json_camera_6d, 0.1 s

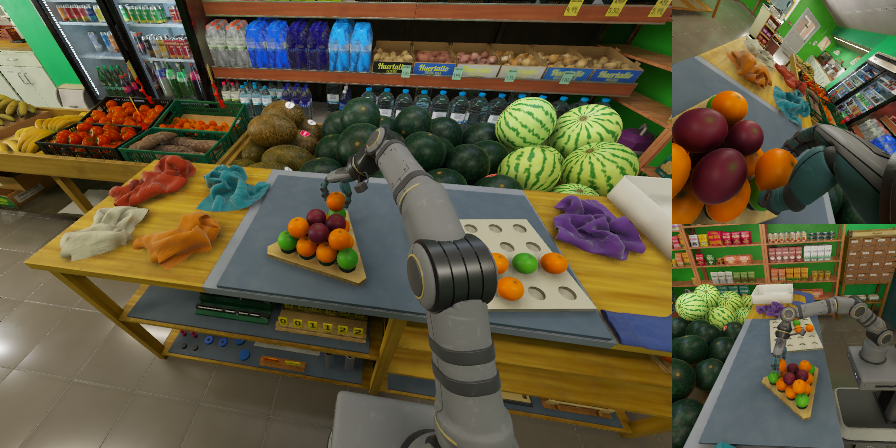R 0 -64 706, -4 71 70, -84 -40 36, 48, tips 12 9 104, 18 70 105, 3 69 105. Base. Camera 577, 0 -72 -69
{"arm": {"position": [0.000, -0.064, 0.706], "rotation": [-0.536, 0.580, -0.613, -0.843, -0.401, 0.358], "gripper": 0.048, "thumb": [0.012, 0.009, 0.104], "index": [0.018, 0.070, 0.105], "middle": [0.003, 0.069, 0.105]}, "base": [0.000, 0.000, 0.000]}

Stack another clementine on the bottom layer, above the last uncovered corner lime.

{"arm": {"position": [-0.010, -0.048, 0.727], "rotation": [-0.516, 0.591, -0.620, -0.855, -0.393, 0.338], "gripper": 0.034, "thumb": [0.012, 0.020, 0.103], "index": [0.018, 0.064, 0.105], "middle": [0.003, 0.064, 0.104]}, "base": [0.000, 0.000, 0.000]}
